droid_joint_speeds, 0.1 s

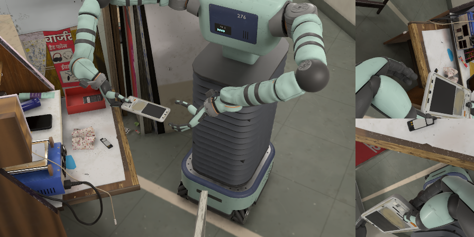R joints 85 75 -103 86 -35 69 -130, 491 -222 140, -15 99 0, -3 0 -100, 0, tips 13 35 104, 18 42 105, 4 44 105. L joints 95 47 -111 118 151 36 54, 459 -49 136, 6 -100 -4, -65 -7 76, 65, tips 13 0 104, 18 -78 105, 3 -79 105. Torso joints 192. Camera 1336 476 1034, -64 -38 -67, -50 87 -1

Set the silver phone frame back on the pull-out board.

[0.00, 0.00, 0.00, 0.01, 0.00, -0.01, 0.01, 1.00, 0.000, 0.000, 0.000, 0.000, 0.000, 0.000, 0.000, 0.000, 0.000, 0.00, 0.01, 0.00, 0.01, 0.00, 0.00, 0.00, 0.18, 0.000, 0.000, 0.000, 0.000, 0.000, 0.000, 0.000, 0.000, 0.000, 0.002]
